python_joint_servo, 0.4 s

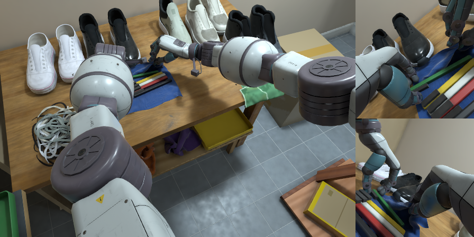R joints 81 4 -98 12 25 34 66, 1021 -25 816, 44 48 -76, 65 41 64, 0, tips 21 47 155, 30 62 155, 6 60 155. L joints 82 10 -75 28 56 -35 20, 1010 122 783, 5 0 -100, -99 12 -5, 27, tips 22 -34 153, 30 -81 154, 6 -82 154. Torso joints 520. Base. Camera 310 221 1495, 50 -25 -83, -43 -90 1
right.servo_j([1.408, 0.078, -1.717, 0.202, 0.431, 0.588, 1.152])
right.gripper.move(0.000)
right.move_thumb(0.021, 0.047, 0.155)
right.move_index(0.030, 0.062, 0.155)
right.move_middle(0.006, 0.060, 0.155)
left.servo_j([1.435, 0.169, -1.309, 0.492, 0.972, -0.606, 0.341])
left.gripper.move(0.027)
left.move_thumb(0.022, -0.034, 0.153)
left.move_index(0.030, -0.081, 0.154)
left.move_middle(0.006, -0.082, 0.154)
torso.move(0.520)
base.move(0.000, 0.000, 0.000)

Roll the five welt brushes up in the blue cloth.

right.move_thumb(0.023, 0.069, 0.148)
right.move_index(0.029, 0.053, 0.151)
right.move_middle(0.006, 0.055, 0.153)
left.servo_j([1.437, 0.153, -1.305, 0.473, 0.974, -0.608, 0.344])
left.gripper.move(0.028)
left.move_thumb(0.022, -0.033, 0.153)
left.move_index(0.030, -0.082, 0.154)
